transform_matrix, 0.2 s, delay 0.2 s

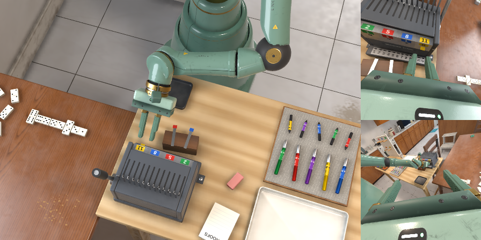R 380 -96 383, 27 90 -33, 95 -31 -9, 110. L 548 342 83, 65 43 -63, 55 -84 0, 22. Camera 785 836 1361, -24 -34 -91, -79 62 -2
right matrix: 0.185 0.945 0.269 0.380 0.290 -0.314 0.904 -0.096 0.939 -0.089 -0.332 0.383; gripper: 0.110
left matrix: 0.522 0.549 0.653 0.548 0.346 -0.836 0.426 0.342 0.779 0.003 -0.626 0.083; gripper: 0.022

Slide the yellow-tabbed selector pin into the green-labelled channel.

right matrix: 0.184 0.945 0.269 0.379 0.290 -0.314 0.904 -0.096 0.939 -0.088 -0.332 0.383
left matrix: 0.522 0.548 0.653 0.566 0.346 -0.836 0.425 0.354 0.780 0.004 -0.626 0.082
